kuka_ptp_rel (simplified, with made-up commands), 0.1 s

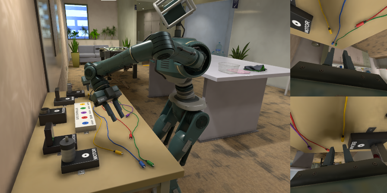R joints 69 40 -77 86 -133 113 -62, 514 -339 60, 0 -60 -80, 98 15 -11, 27. L joints 111 34 -131 83 -81 104 -29, 463 351 131, -34 56 -75, -91 -41 10, 27. Torso joints 401. Base. Camera 606 1064 460, -32 -89 -32, -94 33 2

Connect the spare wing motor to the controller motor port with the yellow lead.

R: PTP_REL {A1 0.95, A2 -0.82, A3 -2.33, A4 -1.39, A5 -0.08, A6 -0.54, A7 2.39}
L: PTP_REL {A1 -2.09, A2 -0.45, A3 -0.78, A4 -3.56, A5 -0.05, A6 -0.49, A7 1.49}
SET_torso({t1 1.5})
